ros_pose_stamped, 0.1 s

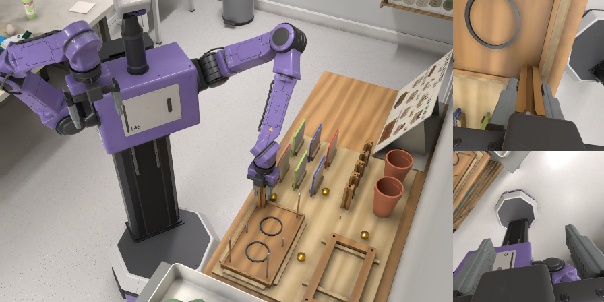R 374 -200 601, 0 0 -100, 0 -100 0, 94. L 414 256 97, 0 0 -100, -80 -60 0, 30. Base. Camera 1375 -339 1454, -63 30 -72, 45 89 -1
right_pose: {position: {x: 0.3738, y: -0.2000, z: 0.6006}, orientation: {x: -1.000, y: -0.001, z: -0.001, w: 0.000}}
right_gripper: {position: 0.0940}
left_pose: {position: {x: 0.4141, y: 0.2556, z: 0.0967}, orientation: {x: 0.894, y: -0.448, z: 0.001, w: 0.000}}
left_gripper: {position: 0.0297}
base: {forward: 0.0000, left: 0.0000, turn_left: 0.000}

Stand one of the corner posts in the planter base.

right_pose: {position: {x: 0.3741, y: -0.2000, z: 0.6005}, orientation: {x: -1.000, y: -0.001, z: -0.001, w: 0.001}}
left_pose: {position: {x: 0.4142, y: 0.2557, z: 0.0955}, orientation: {x: 0.894, y: -0.448, z: 0.001, w: 0.001}}
left_gripper: {position: 0.0457}
